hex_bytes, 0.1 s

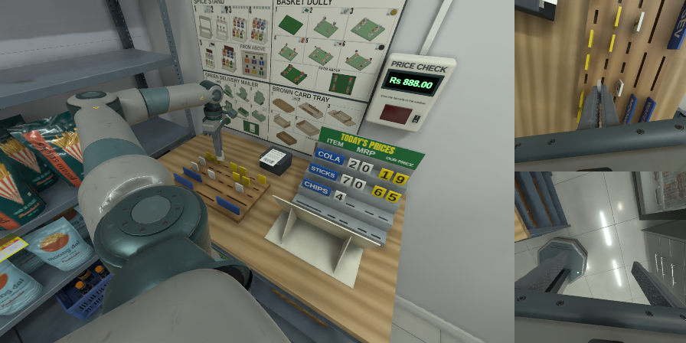R 552 287 -196, 0 100 0, 54 0 -84, 128. L -166 507 716, -1 100 1, -23 0 -97, 5. Base. Head 57 41. Camera 638, 0 65 76, 100 0 0

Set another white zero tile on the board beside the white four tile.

8008008008008008000008AF8437E4805808714FFF800800800800800
